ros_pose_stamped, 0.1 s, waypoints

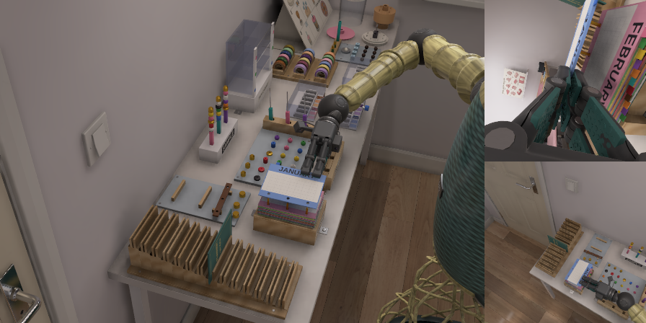R 501 -62 144, 10 97 -21, -3 -21 -98, 2. Base. Camera 425 1062 1091, 17 -75 -64, -97 -23 1
pose: {position: {x: 0.5014, y: -0.0617, z: 0.1440}, orientation: {x: -0.776, y: 0.042, z: -0.032, w: 0.628}}
gripper: {position: 0.0020}
base: {forward: 0.0000, left: 0.0000, turn_left: 0.000}

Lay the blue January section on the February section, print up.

pose: {position: {x: 0.5016, y: -0.0615, z: 0.1419}, orientation: {x: -0.778, y: 0.036, z: -0.031, w: 0.626}}
gripper: {position: 0.0000}
base: {forward: 0.0006, left: 0.0000, turn_left: 0.000}
